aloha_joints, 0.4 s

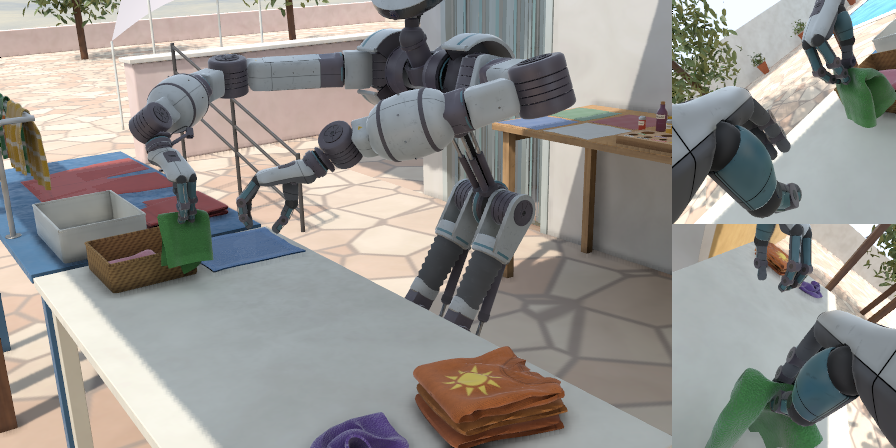R joints 118 28 -100 72 129 -56 -59, 830 4 194, 1 8 -100, 1 100 8, 1, tips 22 42 154, 31 64 155, 6 64 154. L joints 134 67 -121 120 38 -29 62, 731 233 210, 31 -15 -94, -85 39 -34, 44, tips 21 -26 153, 29 -90 155, 6 -90 154. Torso joints 453. Base. Camera 1474 1829 747, -48 -82 -30, -85 52 -5
[2.331, 1.168, -2.113, 2.095, 0.669, -0.511, 1.077, 0.37, 0.021, -0.026, 0.153, 0.029, -0.090, 0.155, 0.006, -0.090, 0.154, 2.058, 0.490, -1.741, 1.261, 2.251, -0.971, -1.027, 0.01, 0.022, 0.042, 0.154, 0.031, 0.064, 0.155, 0.006, 0.064, 0.154, 0.453, 0.000, 0.000, 0.000]

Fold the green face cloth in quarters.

[2.331, 1.169, -2.113, 2.095, 0.669, -0.511, 1.077, 0.37, 0.021, -0.026, 0.153, 0.029, -0.090, 0.155, 0.006, -0.090, 0.154, 2.058, 0.489, -1.740, 1.262, 2.251, -0.971, -1.026, 0.00, 0.026, 0.082, 0.137, 0.028, 0.038, 0.142, 0.007, 0.051, 0.147, 0.453, 0.000, 0.000, 0.000]
